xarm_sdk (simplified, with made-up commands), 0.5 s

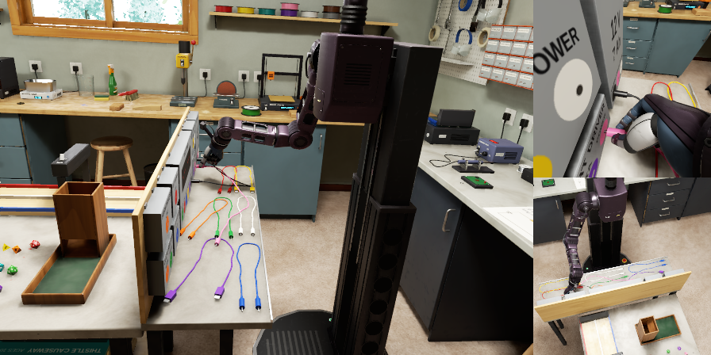R 465 -353 81, 58 17 -80, -18 -92 -33, 1, tips 12 30 104, 13 49 106, 6 38 53, -8 36 47, -19 35 43. Base. Camera 355 1063 611, -9 -92 -38, -100 8 6
arm.set_servo_cartesian([464.7, -353.0, 80.6, -157.2, -30.3, -23.1])
arm.set_gripper_position(9)
arm.move_thumb(11.6, 29.9, 104.4)
arm.move_index(13.0, 49.1, 106.3)
arm.move_middle(5.7, 37.7, 53.1)
arm.move_ring(-8.4, 35.8, 47.2)
arm.move_little(-18.6, 34.9, 42.7)
base.move(0.0, 0.0, 0.0)

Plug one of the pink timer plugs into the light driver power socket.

arm.set_servo_cartesian([475.1, -351.5, 81.0, -157.1, -30.6, -23.1])
arm.set_gripper_position(0)
arm.move_thumb(19.6, 49.8, 96.0)
arm.move_index(17.3, 27.7, 97.2)
arm.move_middle(5.7, 37.9, 53.6)
arm.move_ring(-8.4, 35.9, 47.3)
arm.move_little(-18.1, 35.2, 43.4)
base.move(0.1, 0.0, 0.0)
